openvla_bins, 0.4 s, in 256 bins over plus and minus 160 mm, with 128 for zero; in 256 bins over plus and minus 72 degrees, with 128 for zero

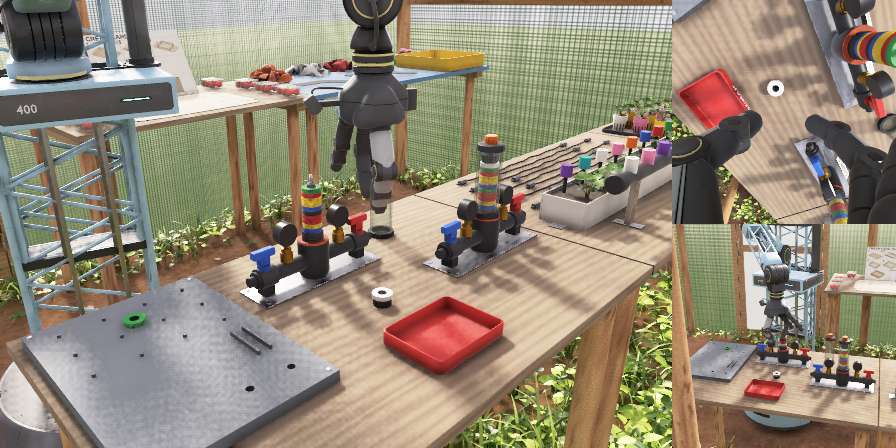R 56 -52 889, 2 93 37, -21 -36 91, 45, tips 0 -35 176, 30 122 160, 0 33 178, -30 124 157. Camera 459, -2 -93 -37

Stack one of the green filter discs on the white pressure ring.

83 85 155 128 93 113 75 128 128 128 128 128 128 128 128 128 128 128 128
